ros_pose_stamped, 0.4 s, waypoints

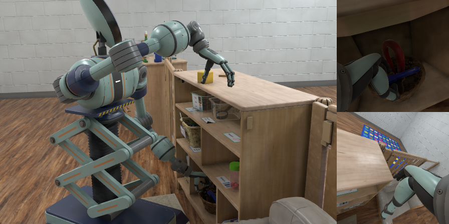R 567 47 895, 0 0 -100, 100 0 0, 96, tips 15 -12 123, 21 106 124, 4 106 125, -13 107 122. L 366 410 198, 43 -11 -90, -68 -69 -24, 25, tips 16 -19 107, 16 -74 108, 6 -44 74, -10 -40 66. Camera 1054 -1187 1146, -48 83 -27, 87 49 -3
right_pose: {position: {x: 0.5667, y: 0.0470, z: 0.8951}, orientation: {x: 0.707, y: 0.707, z: 0.000, w: 0.000}}
right_gripper: {position: 0.0960}
right_thumb: {thumb_x: 0.0149, thumb_y: -0.0120, thumb_z: 0.1231}
right_index: {index_x: 0.0211, index_y: 0.1056, index_z: 0.1242}
right_middle: {middle_x: 0.0039, middle_y: 0.1063, middle_z: 0.1253}
right_ring: {ring_x: -0.0126, ring_y: 0.1067, ring_z: 0.1216}
left_pose: {position: {x: 0.3663, y: 0.4103, z: 0.1981}, orientation: {x: -0.892, y: 0.391, z: -0.225, w: 0.038}}
left_gripper: {position: 0.0247}
left_thumb: {thumb_x: 0.0161, thumb_y: -0.0191, thumb_z: 0.1069}
left_index: {index_x: 0.0164, index_y: -0.0741, index_z: 0.1075}
left_middle: {middle_x: 0.0059, middle_y: -0.0435, middle_z: 0.0744}
left_ring: {ring_x: -0.0098, ring_y: -0.0402, ring_z: 0.0660}

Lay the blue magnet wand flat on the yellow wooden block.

right_pose: {position: {x: 0.5667, y: 0.0470, z: 0.8950}, orientation: {x: 0.707, y: 0.707, z: 0.000, w: 0.001}}
left_pose: {position: {x: 0.3871, y: 0.4327, z: 0.1791}, orientation: {x: -0.904, y: 0.387, z: -0.169, w: 0.065}}
left_gripper: {position: 0.0192}
left_thumb: {thumb_x: 0.0164, thumb_y: -0.0208, thumb_z: 0.1064}
left_index: {index_x: 0.0169, index_y: -0.0710, index_z: 0.1065}
left_middle: {middle_x: 0.0069, middle_y: -0.0435, middle_z: 0.0742}
left_ring: {ring_x: -0.0108, ring_y: -0.0402, ring_z: 0.0658}
